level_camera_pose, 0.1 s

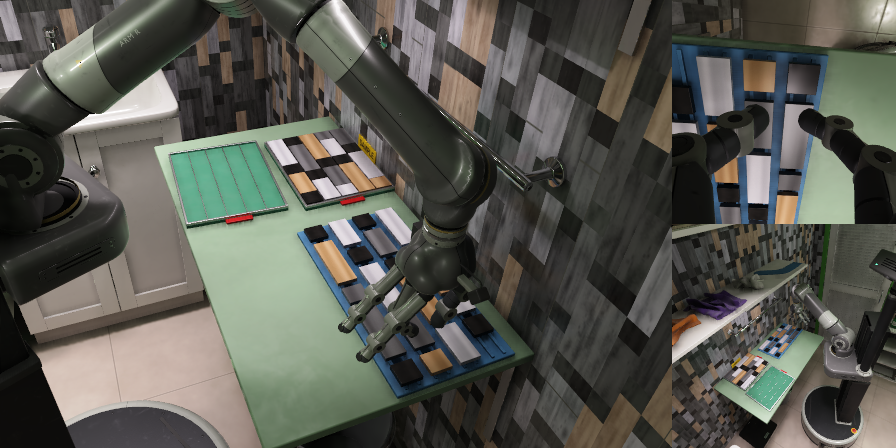R 164 693 643, -1 100 0, -90 -1 -43, 25, tips 0 -25 176, 30 125 157, 0 23 178, -30 125 157. Base. Camera 818, 2 62 79, 100 -3 0
R541673411499600500410499457025t500500500i500500500m500500500r500500500 B500500500

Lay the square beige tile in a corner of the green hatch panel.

R545674410500600500410500457025
